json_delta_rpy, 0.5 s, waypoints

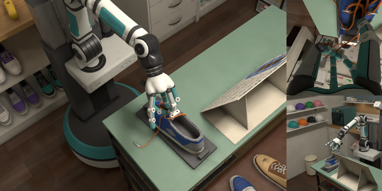R 654 -29 175, 62 -22 -75, 67 64 37, 0, tips 0 -6 135, 89 -29 145, 4 4 136, -7 5 134, -89 -29 145. Base. Camera 1087 -420 1114, -48 33 -81, 66 75 -8

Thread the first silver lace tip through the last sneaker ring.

{"arm": {"position": {"x": -1.4, "y": -2.5, "z": -3.9}, "rotation": {"roll": 1.9, "pitch": 2.3, "yaw": -5.6}, "thumb": {"thumb_x": 0.0, "thumb_y": 11.0, "thumb_z": -9.6}, "index": {"index_x": -0.3, "index_y": 0.1, "index_z": 0.1}, "middle": {"middle_x": -7.9, "middle_y": -8.7, "middle_z": -8.0}, "ring": {"ring_x": 7.9, "ring_y": -5.6, "ring_z": -6.8}, "little": {"little_x": 0.3, "little_y": 0.1, "little_z": 0.1}}, "base": {"forward": 0.1, "left": -0.1, "turn_left": 0.0}}
